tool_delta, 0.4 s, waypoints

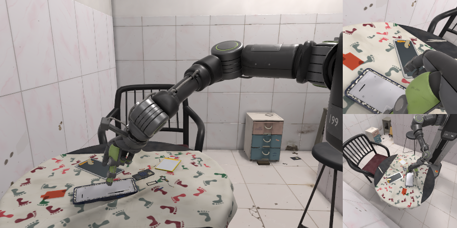R -173 312 589, -38 91 -19, -37 4 93, 61, tips 16 -2 113, 17 100 109, 7 50 70, -12 46 64, -26 44 58. Camera 383, 0 26 97, 100 1 0

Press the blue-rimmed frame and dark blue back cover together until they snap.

R492459430503505485501t500500500i500500500m500500500r500500500l500500500
